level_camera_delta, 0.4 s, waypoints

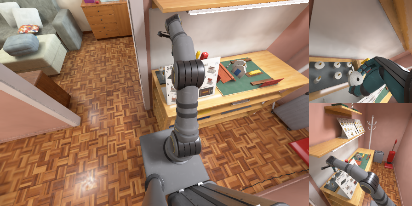R 138 397 648, 0 100 0, 58 0 81, 39, tips 12 10 104, 18 62 105, 4 62 105. Base. Head -15 58. Camera 715, 0 85 53, 100 0 0

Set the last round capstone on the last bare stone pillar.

R452637546500539499485t501514499i499492499m500495499 B500500500
